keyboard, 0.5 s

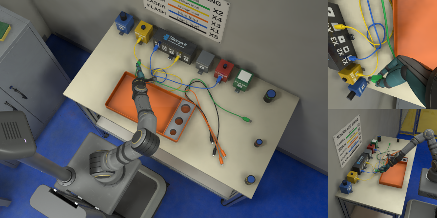R -173 1523 771, -17 0 99, 0 100 0, 4, tips 7 25 106, 13 46 106, 5 37 54. Base. Camera 1619, -3 94 34, 100 3 0

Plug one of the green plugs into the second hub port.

> a69 r2 w19 q16 x4
